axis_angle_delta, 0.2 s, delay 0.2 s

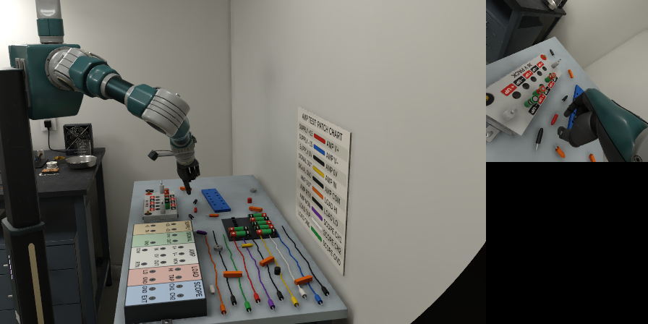R 416 -169 101, 16 -6 -99, 48 88 2, 11, tips 15 28 125, 15 65 125, 6 44 72, -10 40 66, -22 40 58. Base. Camera -447 -1554 627, 61 75 -26, 78 -63 -1

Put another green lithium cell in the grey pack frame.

position: 0.9 -9.4 -2.1; rotation: -0.89 0.45 0.05 0.5; thumb: 0.0 0.0 0.0; index: -0.1 -0.1 0.0; middle: 0.0 0.0 0.1; ring: 0.0 0.0 0.0; little: 0.1 0.0 0.1
base: 0.0 0.0 0.0
